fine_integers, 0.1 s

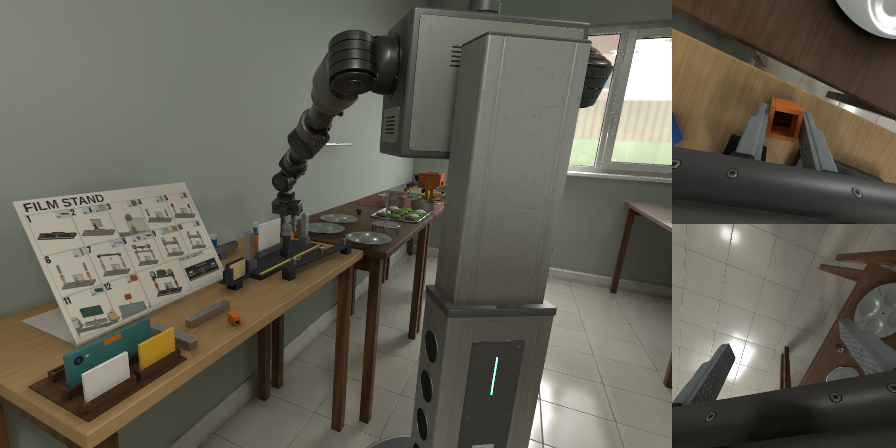R 544 -250 369, 0 0 -100, 0 100 0, 110. L 709 378 47, 26 -10 -96, -37 -93 0, 31. Camera -754 396 417, 96 -14 -23, -13 -99 4
54385,-25027,36896,4,-31406,-5,11000,70933,37831,4679,30055,-5696,4219,3081

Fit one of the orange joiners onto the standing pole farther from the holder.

54360,-24997,36918,-1,-31408,-1,11000,70932,37843,4758,30057,-5700,4240,0
